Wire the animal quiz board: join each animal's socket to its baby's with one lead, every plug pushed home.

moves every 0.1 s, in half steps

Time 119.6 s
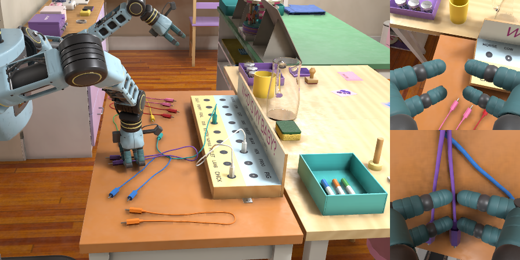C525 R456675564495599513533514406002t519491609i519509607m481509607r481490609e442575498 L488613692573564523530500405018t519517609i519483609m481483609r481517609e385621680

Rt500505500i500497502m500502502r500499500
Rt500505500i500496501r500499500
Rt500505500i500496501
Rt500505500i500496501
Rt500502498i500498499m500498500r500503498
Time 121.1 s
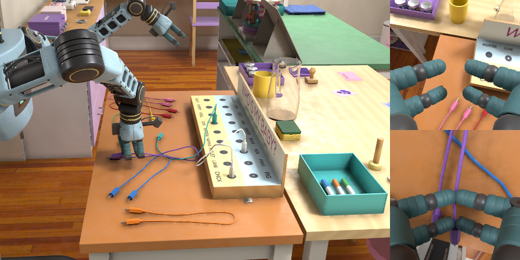C525 R456668564496599513533514407000t519494609i519507609m481509608r481491608e440572495 L489613692573564523530500405018t519517609i519483609m481483609r481517609e385621680

hold
hold
Rm500497499
Rt500504497i500495497r500502499
R498500499m500497499
R499514498
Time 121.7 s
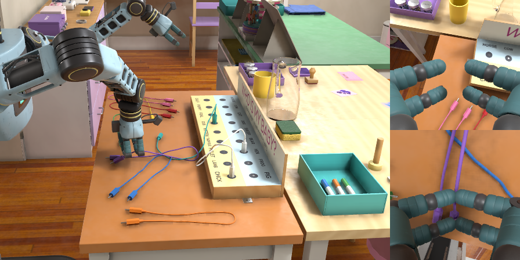C525 R456667564495599513533514407000t519494609i519507609m481507607r481494607e440571495 L489613692573564523530500405018t519517609i519483609m481483609r481517609e385621680

R499530498i500494496m500497498r500503498
R499540498t500505497
R499540498
R499526498t500501497i500497497m500500499r500500499
R498514499t500495499i500504499m500505501r500495501
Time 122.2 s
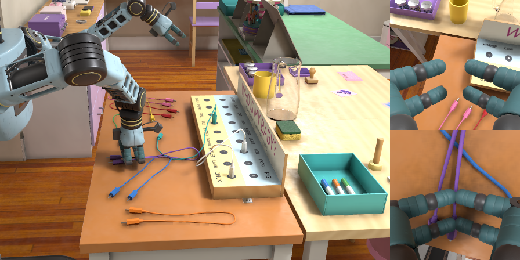C525 R456673564495599513533514406000t519494610i519507609m481507607r481494606e441574497 L489613692573564523530500405018t519517609i519483609m481483609r481517609e385621680

Rt500491499i500508500m500509501r500491503
Rt500491500i500509501m500508501r500490504
Ri500506501m500505501r500489506
Rr500490506
Rr500497501
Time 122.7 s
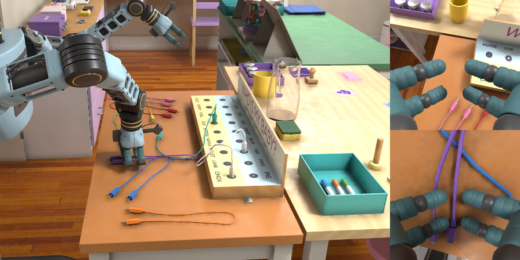C525 R456674564495599513533514406015t519484609i519515609m481515609r481485609e442575497 L489614692573565523530500405018t519517609i519483609m481483609r481517609e385621680

Rr500501500
R498506499r500502499
R499512498
hold
Rm500501501
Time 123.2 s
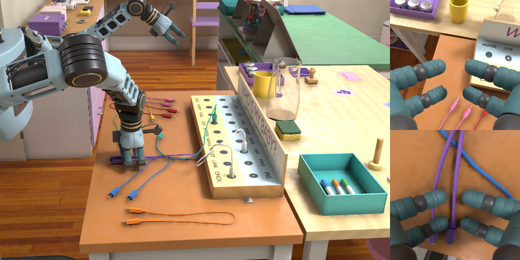C525 R456675564495599513533514406014t519484609i519515607m481514607r481484609e442575497 L488613692573564523530500405018t519517609i519483609m481483609r481517609e385621680

Ri500501502m500502502
hold
Ri500502503m500503503
Ri500502504m500503504
Rt500505501i500497503m500497503r500505500
Rt500505500i500497502m500497502
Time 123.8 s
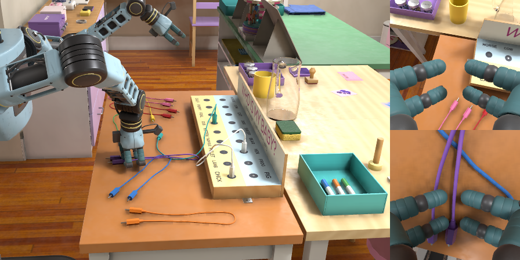C525 R456675564496599513533514406011t519486609i519513608m481512608r481486609e442575497 L488613692573564523530500405018t519517609i519483609m481483609r481517609e385621680

Rt500505500i500497502m500497502r500505500
Rt500505500i500496502m500497502r500505500
Rt500505500i500497502m500497502r500505500
Rt500505500i500497502m500502502r500501500
Rt500505500i500496501r500499500
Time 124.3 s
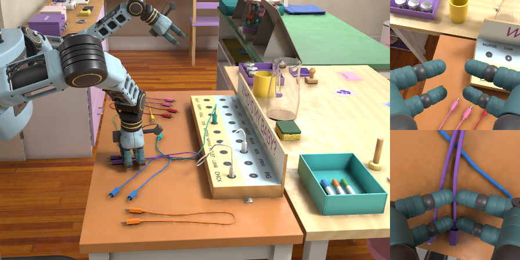C525 R456675564495599513533514407000t519492610i519508608m481509608r481490610e442575497 L488613692573564523530500405018t519517609i519483609m481483609r481517609e385621680

Rt500501499i500500501m500500501r500501499
R497508497t500503497i500496497m500496498r500506496
Rt500506495i500493495m500492495r500510494
Rt500507494i500491493m500490494r500511492
Ri500491494
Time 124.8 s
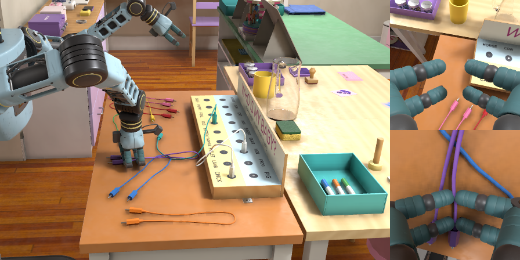C525 R456675564496599513533514407000t519492609i519508607m481508607r481492608e442575497 L489613692573564523530500405018t519517609i519483609m481483609r481517609e385621680

R497504497
R497500497m500492495
R498496494496500499500
R499496490489496497500
R500496485483494492500t500506496i500493496m500493496r500508494
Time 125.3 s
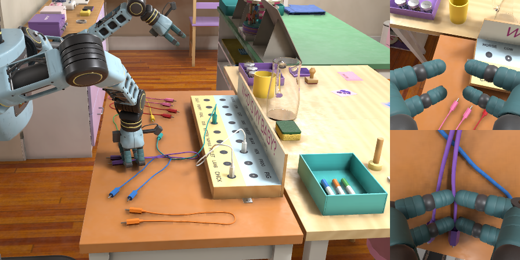C525 R456675564496599511533512406000t519492609i519508607m481508607r481492608e442575498 L489613692573565523530500405018t519517609i519483609m481483609r481517609e385621680

R500498485479492491500t500504498i500496498m500496498r500505497
R500498485481494493500t500503498i500497498m500497498r500504497
R499498490488496495500t500499499i500501500m500501500r500500499
Rt500494500i500506501m500505501r500495500
Rt500493500i500507501m500507501r500493500
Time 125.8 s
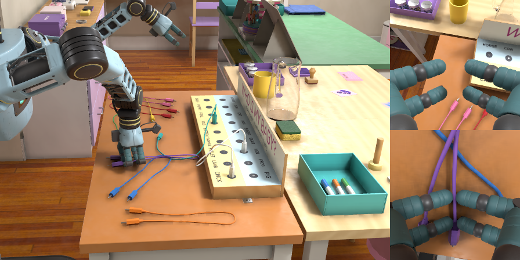C525 R456675561500600500537500407005t519489609i519510608m481511609r481489609e441573502 L489613692573565523530500405018t519517609i519483609m481483609r481517609e385621680

Rt500493500i500508501m500507500r500493500
Rt500497500i500504501m500504500r500496500
Rr500499500
hold
R499502498
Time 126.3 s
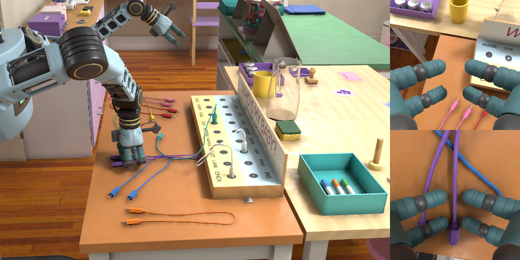C525 R456675561500600500537500407015t519484609i519516609m481516609r481484609e441572502 L489613692573564523530500405018t519517609i519483609m481483609r481517609e385621680

R499508498
R498510499
R498510499
Rm500500501
hold
Rt500500501r500499501
hold
R498508499m500500502r500499502
R495504497
R493500496
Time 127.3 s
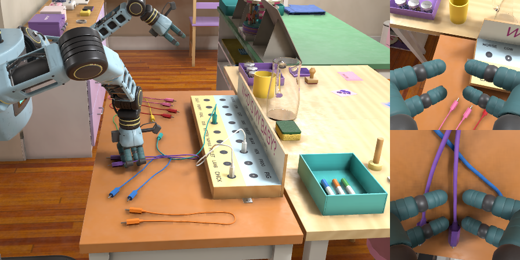C525 R456675561500600500537500407014t519485609i519515608m481515608r481485608e441573503 L488613692573564523530500405018t519517609i519483609m481483609r481517609e385621680

R493504496t500499501i500500501m500500502
R495508497t500504501i500496501m500495501r500504501
R495510497t500505500i500495500
Rm500495500r500505500
Rt500505500i500495500m500495500r500505500
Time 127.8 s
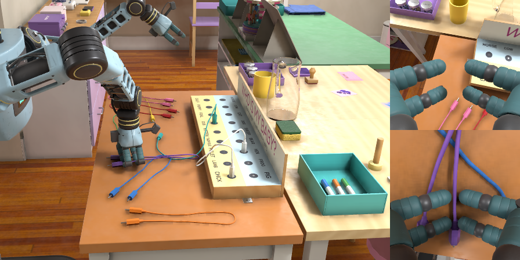C525 R456675561500600500537500407006t519489609i519511608m481510608r481489608e441573503 L488613692573564523530500405018t519517609i519483609m481483609r481517609e385621680

Rt500504501i500496501m500496501r500504501
Rt500504501i500496501m500501501r500499501
Rt500504501i500496501
Rt500501500i500499500m500499500r500501500
Rt500502498i500496497m500495498r500505498
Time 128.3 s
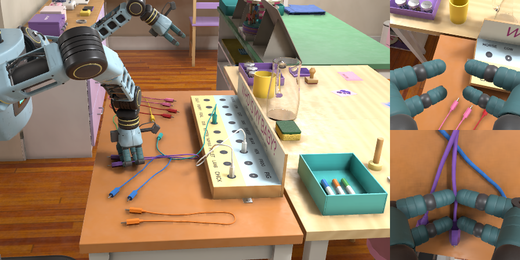C525 R456675561501600500537500407000t519493609i519509609m481510609r481489609e441573502 L488613692573564523530500405018t519517609i519483609m481483609r481517609e385621680

Rt500505496i500492494m500491495r500509495
Rt500506495i500490493m500490493r500510493
hold
Rm500491494r500509494
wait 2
R499504496
R499500496
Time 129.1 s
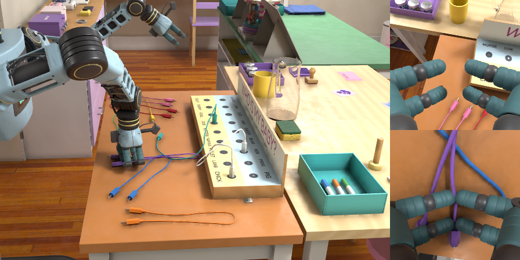C525 R456675561500600500537500407000t519493608i519508608m481508607r481491607e441573503 L488613692573564523530500405018t519517609i519483609m481483609r481517609e385621680

R499490496
R497480497
R498460499t500505497i500493495m500493495r500507495
R498448499t500503499i500495498m500495498r500504498
R498456499t500502499i500496498m500496498
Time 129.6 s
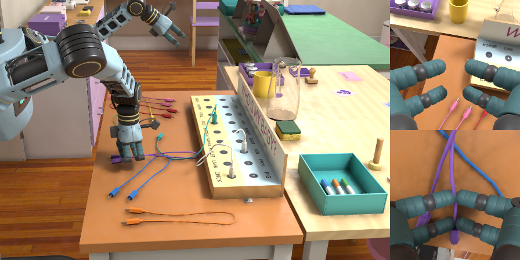C525 R456670561500600500537500407000t519493608i519508608m481508608r481491608e440570501 L489613692573564523530500405018t519517609i519483609m481483609r481517609e385621680

hold
hold
hold
hold
hold
R501484498t500504497i500494496m500494496r500506496
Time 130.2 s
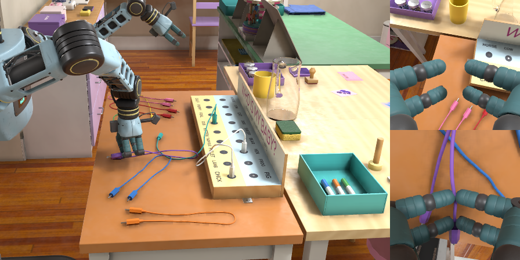C525 R456667561500600500537500407000t519493609i519508609m481508609r481491609e439569500 L489613692573564523530500405018t519517609i519483609m481483609r481517609e385621680

R504468499m500493495
R510450499i500493495
R512446499
R510458499r500507495
hold
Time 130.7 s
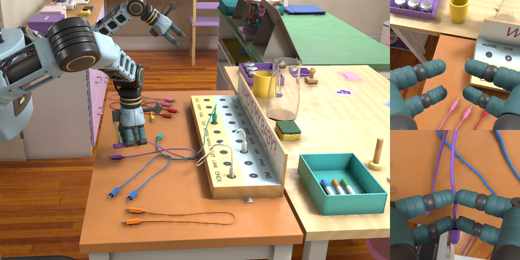C525 R458659561500600500537500407000t519493608i519508608m481508609r481491609e438566497 L489613692573564523530500405018t519517609i519483609m481483609r481517609e385621680

hold
hold
hold
R501450498510494497500
R505404495521488494500
R512378491539480490500
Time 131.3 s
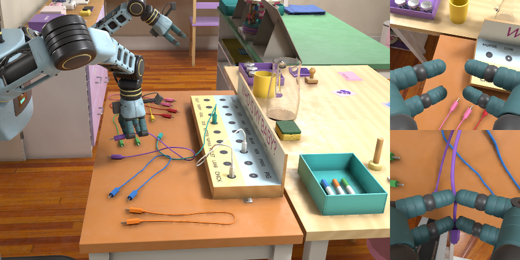C525 R458652562501600504540504408000t519493608i519508608m481508609r481491608e436564493 L489614692573565523530500405018t519517609i519483609m481483609r481517609e385621680

R524384488552474484500t500505496i500492494m500492494r500508494
R540400485558470478500t500506496i500491493m500491493r500509493
R557416483561470473500t500507495i500489492m500489492r500511492e470538380
R572432481560474470500t500508494i500488491m500488490r500512491
R583448478561476465500t500509493i500487489m500487489r500513489
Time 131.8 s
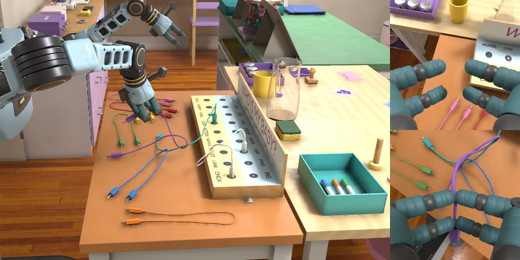C525 R469631560512588547561531427000t519493608i519508608m481507608r481492608e429568468 L489613692573564523530500405018t519517609i519483609m481483609r481517609e385621680

R591462478560482461500i500486489m500486489r500513489
R599476476561486459500i500487489m500488490r500512490
R603488475559494455500t500509493
R605498474558500454500i500486489
R607502474555512450500
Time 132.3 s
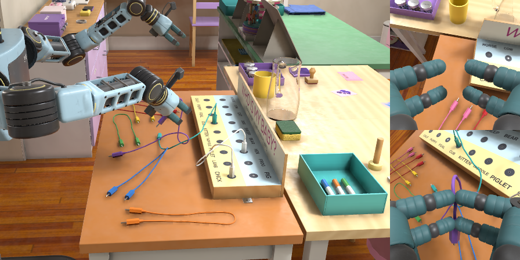C525 R487626557527559576575537445000t519493608i519507608m481507608r481493608e427586454 L489613692573564523530500405018t519517609i519483609m481483609r481517609e385621680

R611506473551520449500
R611506473544532449500
R611508475539542452500
R604506479532550456500e528520526
R595504483523556461500e539480546 Le502500499
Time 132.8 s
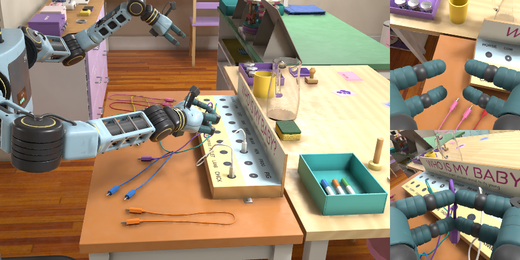C525 R513626551561517578573527437000t519493608i519507608m481506608r481493608e428602453 L489613692573564523530500405018t519517609i519483609m481483609r481517609e385621680

R582500489513562463500
R571502487504568468500
R555506489493572473500
R539512492486572479500
R522522498479572483500
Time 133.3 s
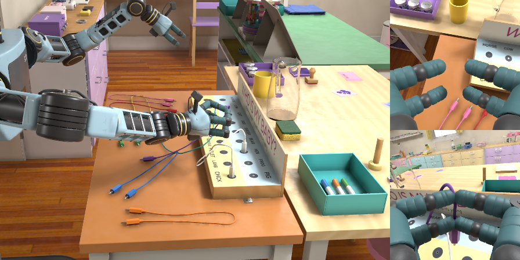C525 R527627548591501542542514410000t519493608i519507608m481506608r481493608e437594466 L489613692573564523530500405018t519517609i519483609m481483609r481517609e385621680

R509536502474570488500
R501568504478556494500
R495594505482540496500
R495582503
R495548503496510499500
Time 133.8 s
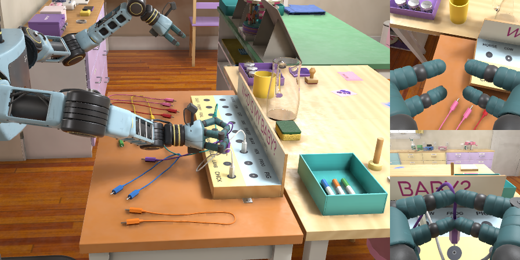C525 R528640548599500512512500401000t519493608i519507608m481506608r481493608e444599482 L489614692573565523530500405018t519517609i519483609m481483609r481517609e385621680

R496516501t500507495i500490493m500491493r500509493
Rt500504497i500494496m500495496r500505496
hold
hold
hold
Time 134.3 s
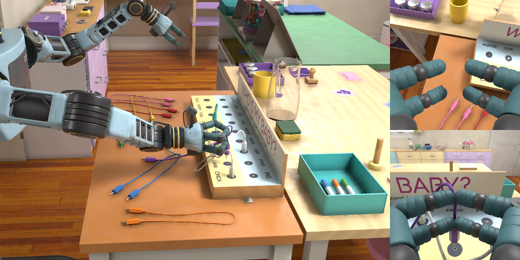C525 R528642548599500511511500401000t519493609i519507608m481507608r481493608e445601484 L489613692573564523530500405018t519517609i519483609m481483609r481517609e385621680

hold
R495504497
R495510497
R495514497
R497514497
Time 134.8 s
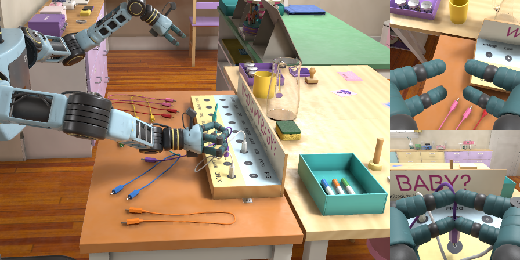C525 R528643548599500511511500401000t519493609i519507608m481507608r481493608e445601484 L489613692573564523530500405018t519517609i519483609m481483609r481517609e385621680

R501512498
R501512498
R504510499
R504510499
R504510499
